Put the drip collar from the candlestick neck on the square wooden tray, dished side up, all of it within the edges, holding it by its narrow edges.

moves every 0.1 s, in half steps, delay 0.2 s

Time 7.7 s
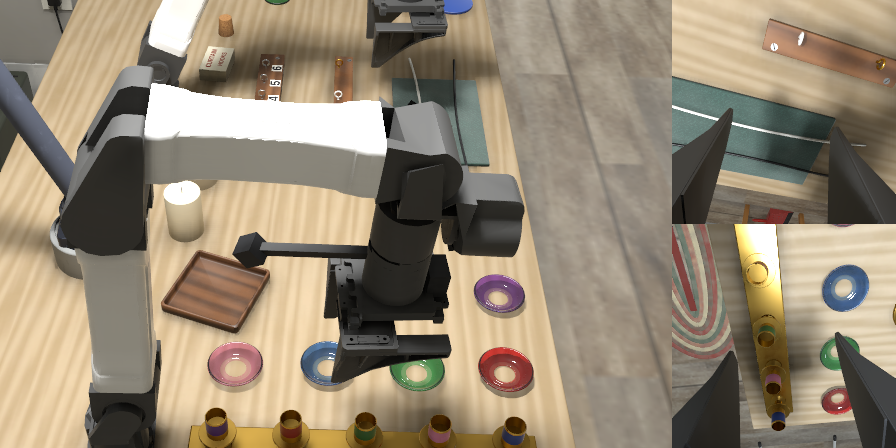C543 R503676389499600502491498600075 L517686541499600498490501600075

hold
R505500510500504500500
R511498528500508500500
R520498553499510497500
R533498581498512495500
R542500608498510495500
R545504627
R545510638497508497500
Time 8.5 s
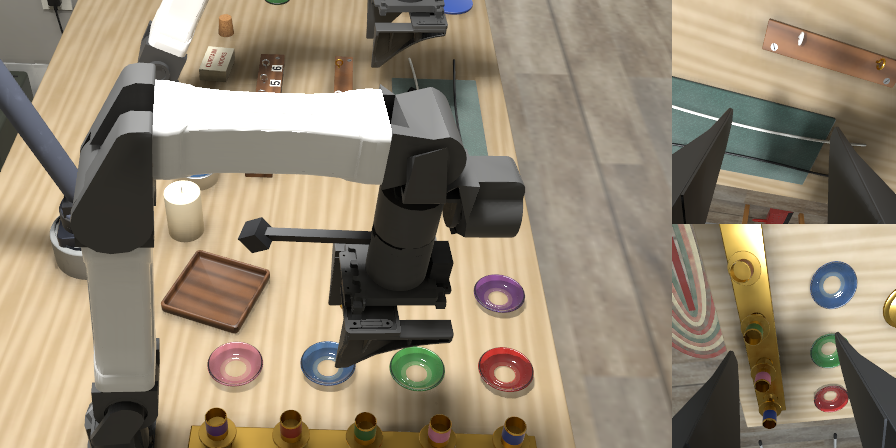C543 R505676396500600502492498600075 L517686540499600498490501600075

R545516644497508497500
R544524646497508497500
R544534646498508495500
R543546639498506495500
R540560629498504495500
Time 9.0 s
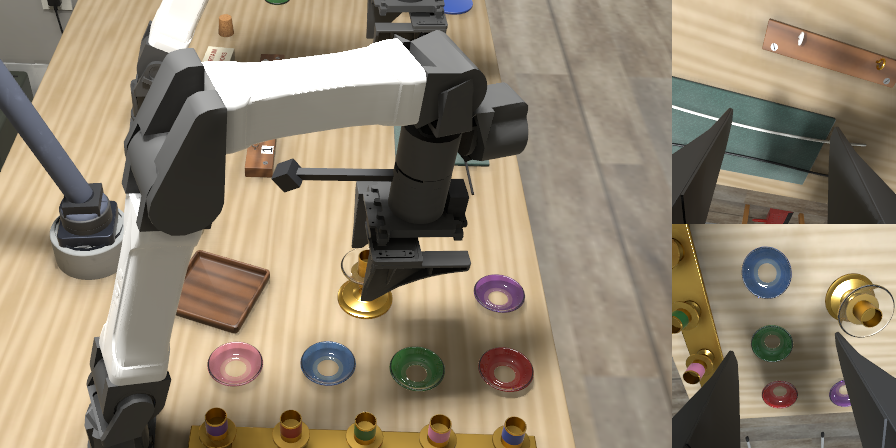C543 R511678421501600502490498600075 L517686540499600498490501600075

R528566599496504499500
R515568562492504503500
R506556530492504503500
hold
hold
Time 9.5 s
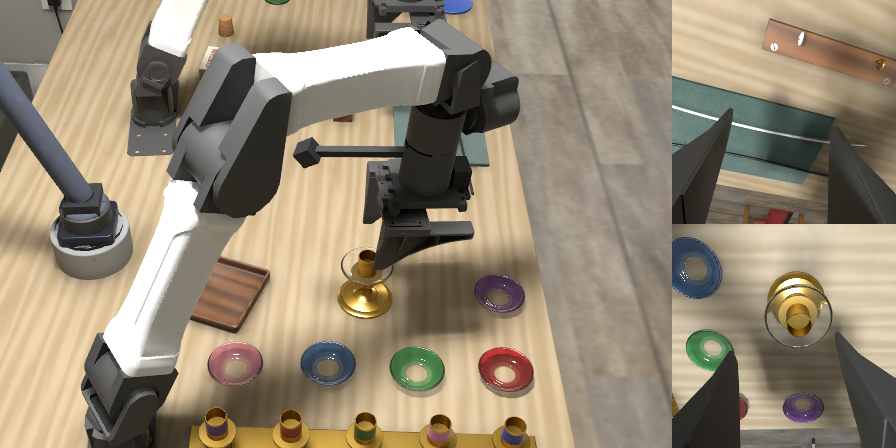C543 R514688440499600500488500599075 L517686540499600498490501600075

R502518501496502500500
hold
R508514507500502494500
R519508522507504481500
R517514528510504474500
R500524528510504474500
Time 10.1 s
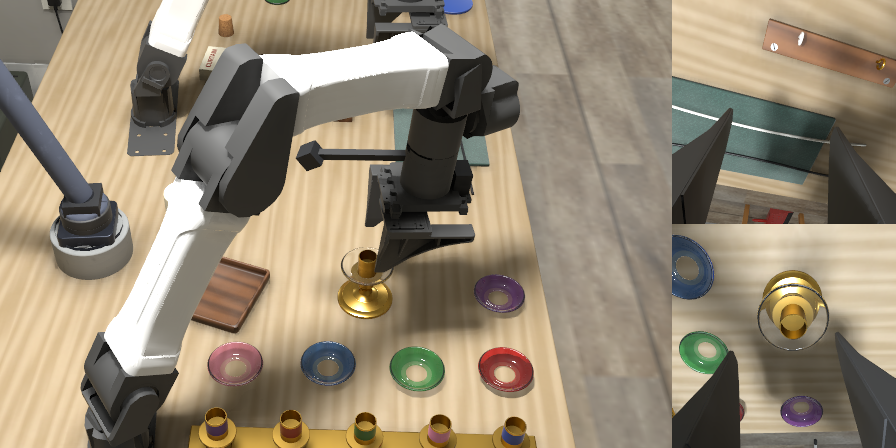C543 R515689441500600500489500599075 L517686540499600498490501600075

R491524522509502476500
R492522514
R499532508504502489500
R502546501497502497500
R503548497496502500500
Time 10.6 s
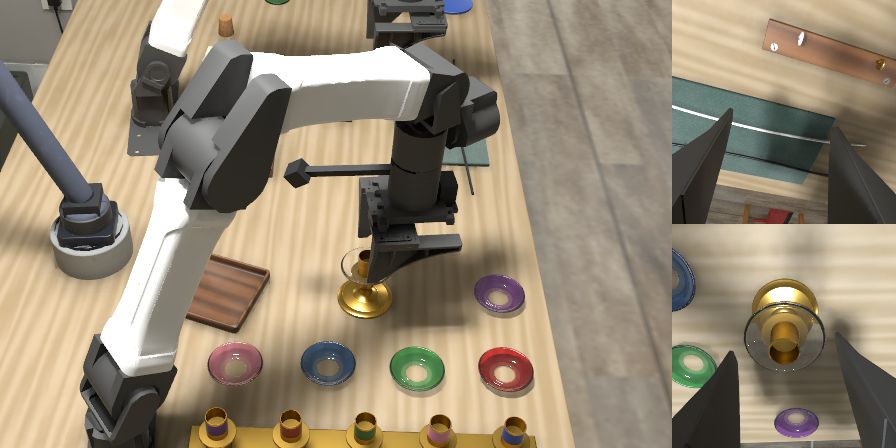C543 R513695444506600502490498599075 L517686540499600498490501600075

R501538496
hold
R500528496
R501524496495502502497
R501512498496502500500
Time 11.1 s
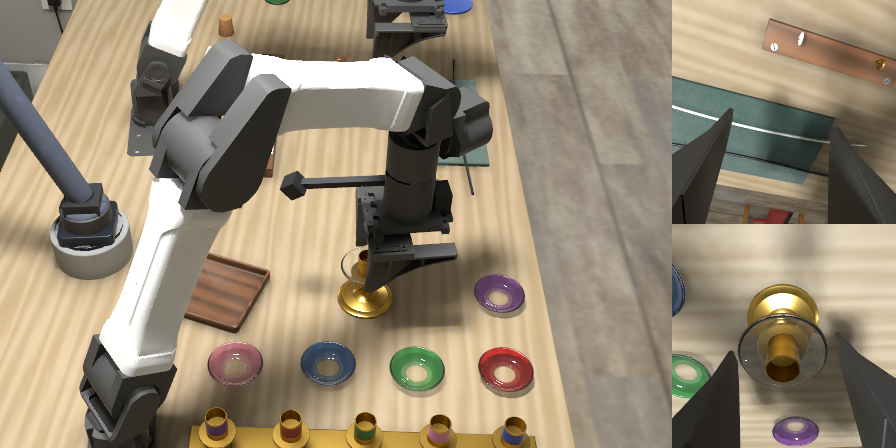C543 R513700444507600503490498599075 L517686540499600498490501600075

R502498501500500500497
R504492501501500498500
R504490501501500498497
hold
R504492501501500498497
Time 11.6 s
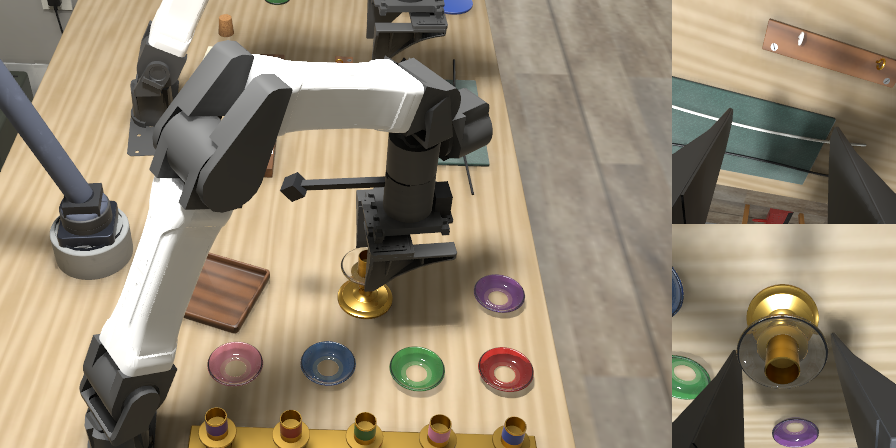C543 R513700444507600503490498599069 L517686540499600498490501600075

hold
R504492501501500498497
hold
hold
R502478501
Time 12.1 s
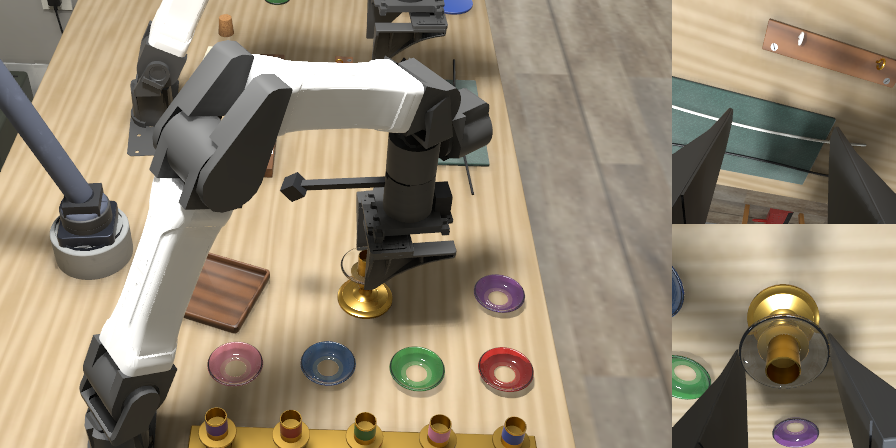C543 R513700444507600503490498599064 L517686540499600498490501600075

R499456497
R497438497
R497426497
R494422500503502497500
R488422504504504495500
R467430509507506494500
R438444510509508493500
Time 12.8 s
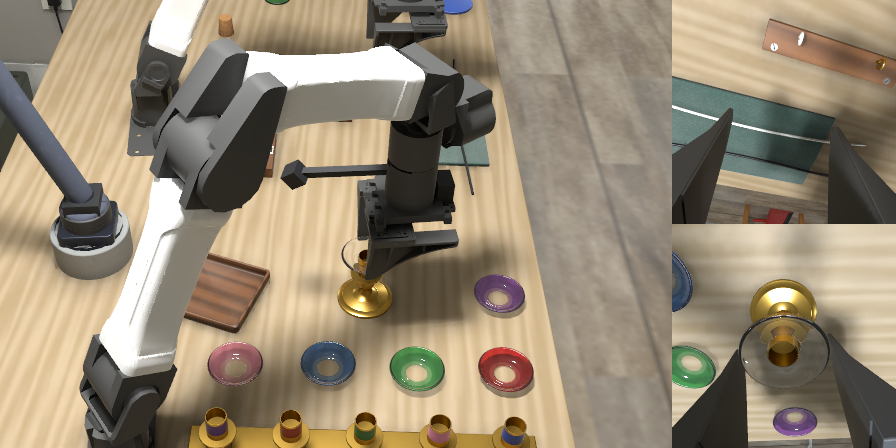C543 R513694444507600503490498599064 L517686540499600498490501600075

R403462512509508493500
R370482510508508497500
R357502509506508500500
R364514514509510499500
R375528518
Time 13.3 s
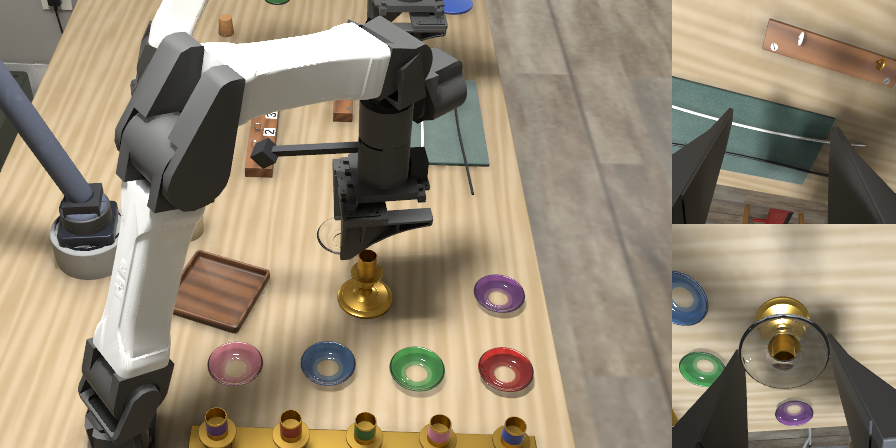C543 R502687445509599505491496599064 L517686541499600498490501600075

R385540520513510494500
R397556518
R408568511510506495500
R428574502505504498500
R450570496498502499500
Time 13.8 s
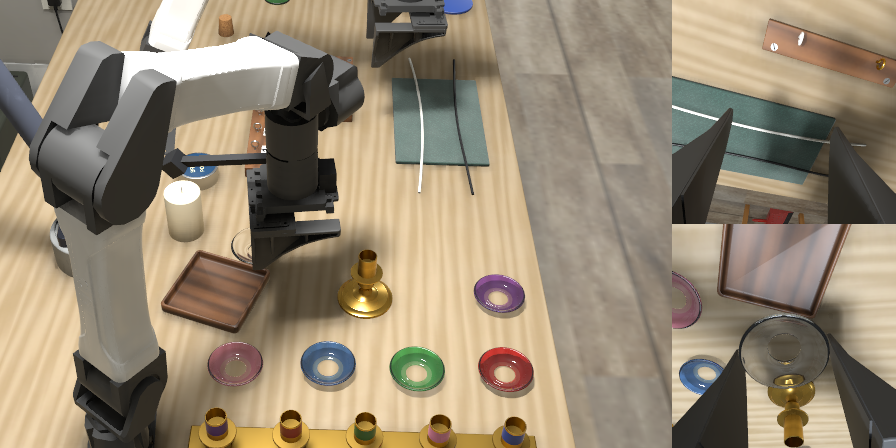C543 R477693445507600506490495599064 L517686540499600498490501600075

R473554498496502499500
R490532503499502497500
hold
hold
hold
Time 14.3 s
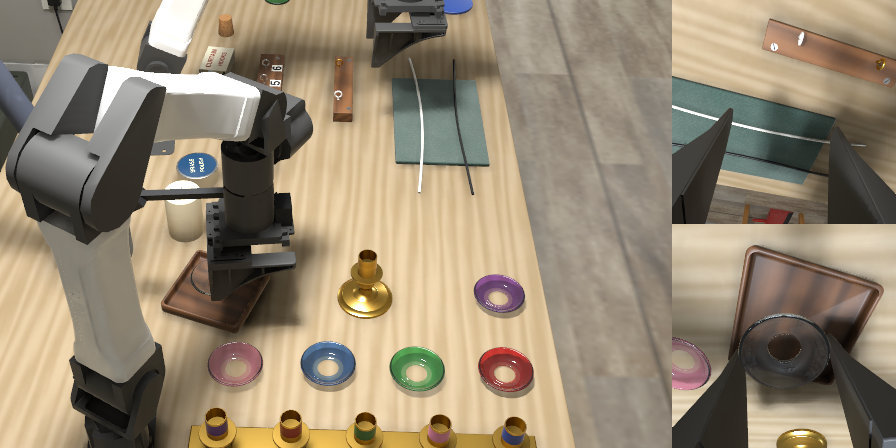C543 R466704443505600504489496599064 L517686540499600498490501600075

R500518506499504497500
R499524513501504498500
R496534516
R493542512
R493544508498502499500
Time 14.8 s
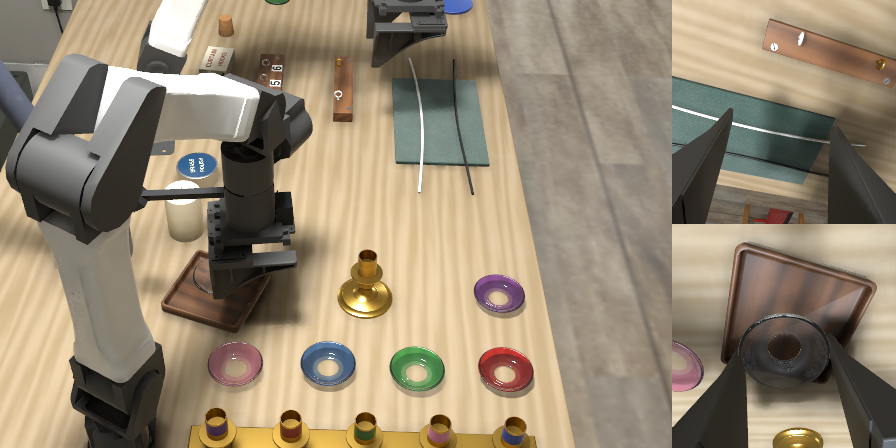C543 R466704444506600506490495599064 L517686540499600498490501600075

R495540502
R496534499496502499500
R497528497496502499500
R497524497
hold
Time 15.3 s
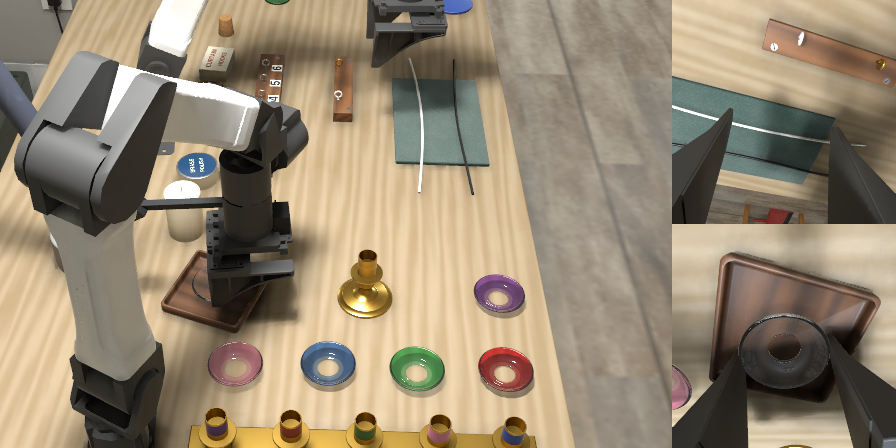C543 R465709446505600506490495599064 L517686541499600498490501600075

hold
hold
R501504503499502497506
R506496507503502497511
R505494508
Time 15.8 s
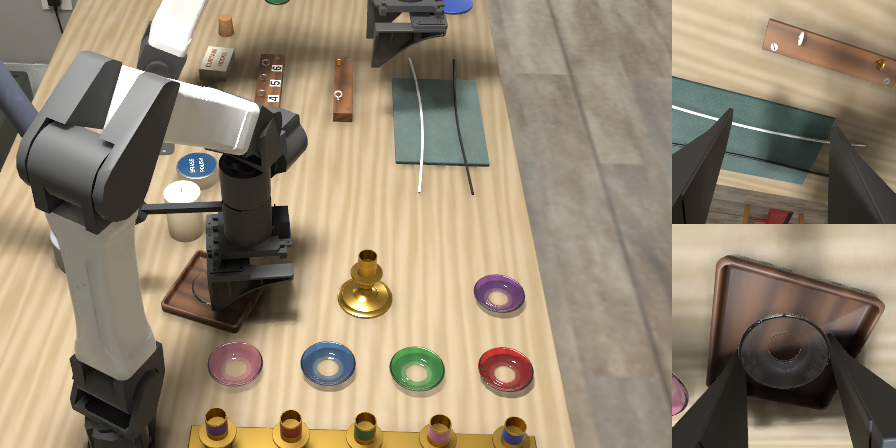C543 R465710446506600506490495599064 L517686540499600498490501600075

R504492506
R501476498499502497500
R496456488496502500500
R491428479493502502500
R491400479493502502500
R496380488498502499500
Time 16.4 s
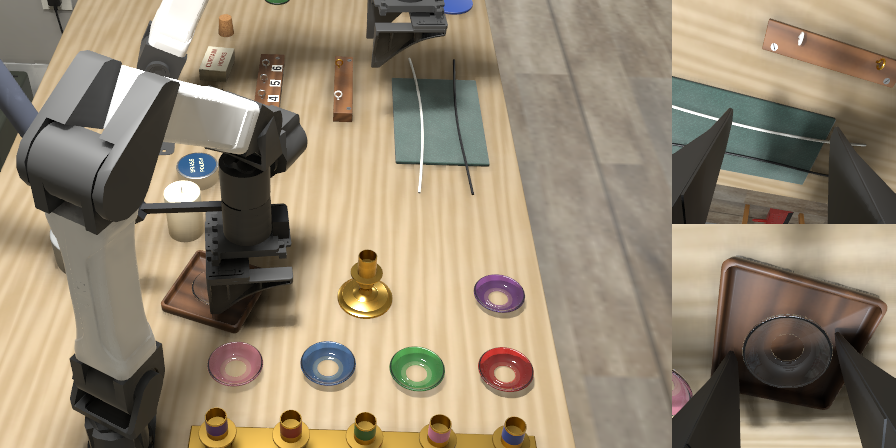C543 R465709445505600504490496599075 L517686540499600498490501600075

R500374496501502496500
R502390501504502495500
R503412503506502496500
R500442500
hold
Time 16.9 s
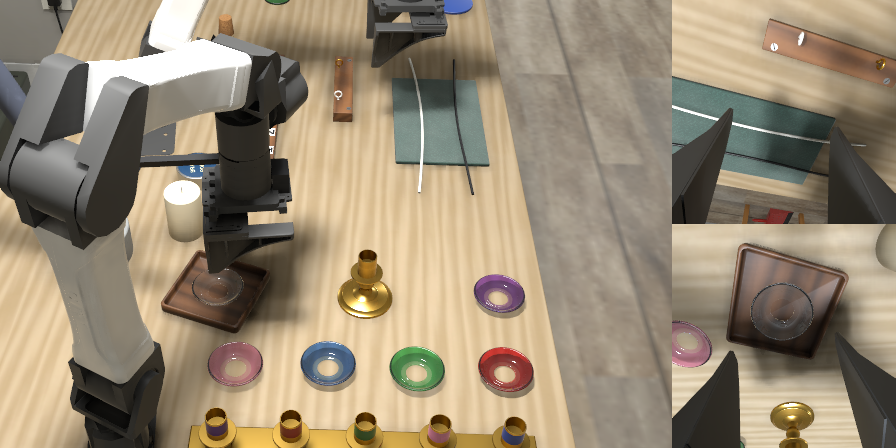C543 R465691446506600507490493599075 L517686540499600498490501600075

hold
hold
hold
hold
hold
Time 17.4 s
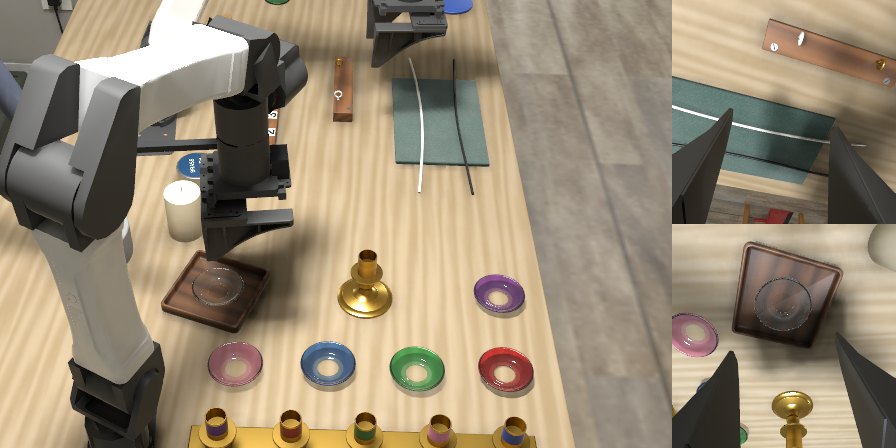C543 R465687445506600506490494599075 L517686540499600498490501600075

hold
hold
hold
hold
hold
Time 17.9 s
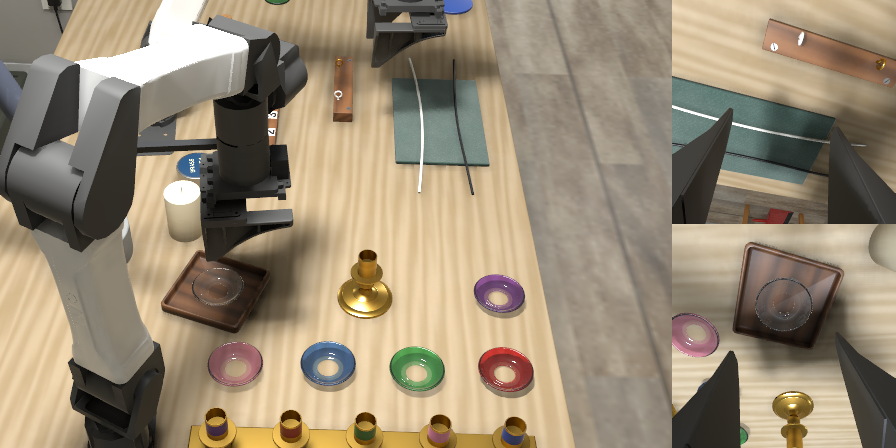C543 R465687445506600506490494599075 L517686540499600498490501600075

hold
hold
hold
hold
hold
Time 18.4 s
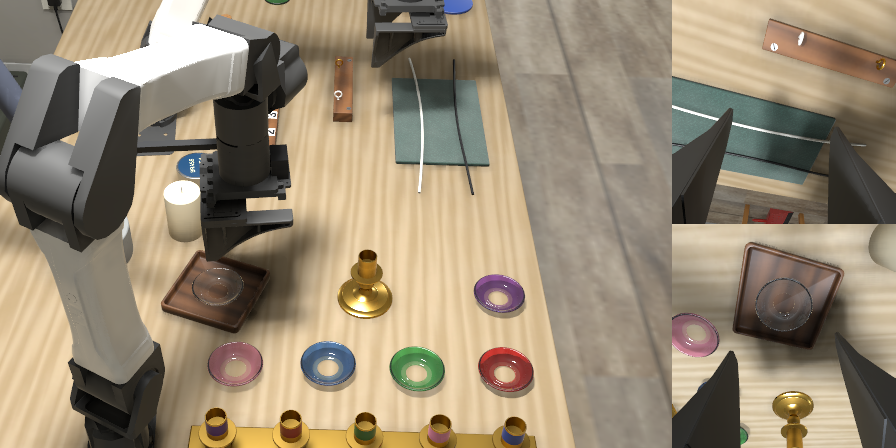C543 R465687445506600506490494599075 L517686540499600498490501600075

done
